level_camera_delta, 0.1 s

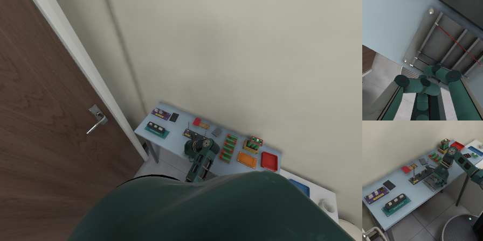R 54 794 294, -9 99 5, 87 11 -47, 14, tips 0 22 124, 10 6 152, -11 6 152. Base. Head -35 55. Camera 824, 0 82 57, 100 0 0

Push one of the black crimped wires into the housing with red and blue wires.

R500505500500500500499t500500500i499500499m500500500 B500500500
